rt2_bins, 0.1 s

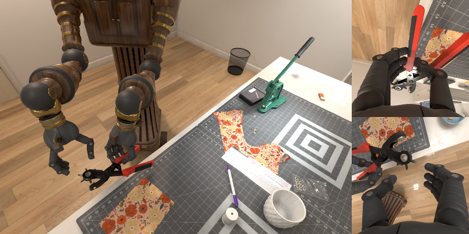R 746 -36 178, 26 22 -94, 51 -86 -6, 61, tips 0 -40 145, 23 39 146, 0 39 146, -23 39 146. L 702 85 128, 25 -20 -95, 54 84 -4, 10, tips 0 15 144, 23 -12 146, 0 -13 147, -23 -15 146. Camera 1069 260 740, -69 3 -73, -1 100 4

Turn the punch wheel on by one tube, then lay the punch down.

0 128 128 128 128 128 128 131 128 128 128 128 128 128 128 128 128 128 128 128 129 128 127 127 128 128 255 128 128 128 128 128 128 128 128 128 128 128 128
